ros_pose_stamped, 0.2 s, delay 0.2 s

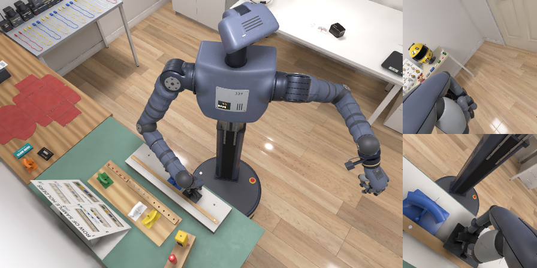R 309 -155 87, 28 -11 -95, -86 42 -31, 1, tips 14 37 124, 24 51 125, 6 54 125, -10 43 56, -22 41 51. L 302 565 343, 0 0 -100, -75 -67 0, 0, tips 21 -44 80, 18 -47 124, 6 -44 74, -10 -40 66, -22 -38 60. Base. Camera 836 36 1444, -53 -12 -84, -17 98 -3
right_pose: {position: {x: 0.3091, y: -0.1555, z: 0.0873}, orientation: {x: -0.525, y: 0.837, z: -0.126, w: 0.091}}
right_gripper: {position: 0.0007}
right_thumb: {thumb_x: 0.0142, thumb_y: 0.0368, thumb_z: 0.1241}
right_index: {index_x: 0.0235, index_y: 0.0513, index_z: 0.1253}
right_middle: {middle_x: 0.0059, middle_y: 0.0537, middle_z: 0.1250}
right_ring: {ring_x: -0.0102, ring_y: 0.0428, ring_z: 0.0556}
right_little: {little_x: -0.0217, little_y: 0.0413, little_z: 0.0510}
left_pose: {position: {x: 0.3020, y: 0.5654, z: 0.3434}, orientation: {x: -0.913, y: 0.409, z: -0.002, w: 0.001}}
left_gripper: {position: 0.0000}
left_thumb: {thumb_x: 0.0208, thumb_y: -0.0441, thumb_z: 0.0803}
left_index: {index_x: 0.0176, index_y: -0.0468, index_z: 0.1242}
left_middle: {middle_x: 0.0061, middle_y: -0.0436, middle_z: 0.0745}
left_ring: {ring_x: -0.0095, ring_y: -0.0404, ring_z: 0.0663}
left_little: {little_x: -0.0224, little_y: -0.0385, little_z: 0.0598}
base: {forward: 0.0000, left: 0.0000, turn_left: 0.000}

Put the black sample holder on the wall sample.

right_pose: {position: {x: 0.3007, y: -0.1503, z: 0.0757}, orientation: {x: -0.525, y: 0.839, z: -0.115, w: 0.086}}
right_gripper: {position: 0.0000}
right_thumb: {thumb_x: 0.0170, thumb_y: 0.0507, thumb_z: 0.1191}
right_index: {index_x: 0.0215, index_y: 0.0433, index_z: 0.1222}
right_middle: {middle_x: 0.0054, middle_y: 0.0485, middle_z: 0.1222}
right_ring: {ring_x: -0.0106, ring_y: 0.0424, ring_z: 0.0560}
right_little: {little_x: -0.0210, little_y: 0.0407, little_z: 0.0516}
left_pose: {position: {x: 0.3017, y: 0.5656, z: 0.3434}, orientation: {x: -0.913, y: 0.409, z: -0.002, w: 0.001}}
left_thumb: {thumb_x: 0.0216, thumb_y: -0.0444, thumb_z: 0.0804}
left_index: {index_x: 0.0169, index_y: -0.0486, index_z: 0.1252}
left_middle: {middle_x: 0.0060, middle_y: -0.0432, middle_z: 0.0740}
left_ring: {ring_x: -0.0097, ring_y: -0.0398, ring_z: 0.0667}
left_little: {little_x: -0.0225, little_y: -0.0389, little_z: 0.0603}
base: {forward: 0.0003, left: 0.0000, turn_left: 0.000}
